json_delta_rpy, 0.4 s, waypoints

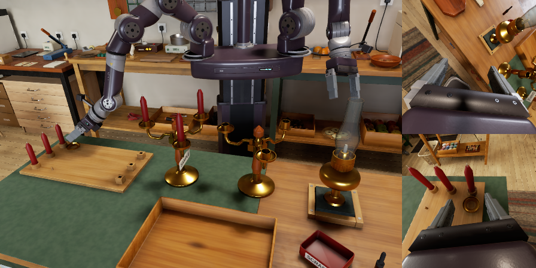R 244 -691 80, 1 -81 -59, -100 -1 -1, 71. L 300 311 236, 55 5 -83, 43 -87 23, 94. Base. Camera 1247 -93 633, -87 -8 -49, -6 100 -5

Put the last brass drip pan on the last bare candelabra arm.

{"right": {"position": {"x": 0.6, "y": -23.2, "z": -49.4}, "rotation": {"roll": 0.1, "pitch": 0.0, "yaw": -0.3}}, "left": {"position": {"x": 0.1, "y": 0.5, "z": -0.2}}, "base": {"forward": 0.0, "left": -0.1, "turn_left": 0.0}}
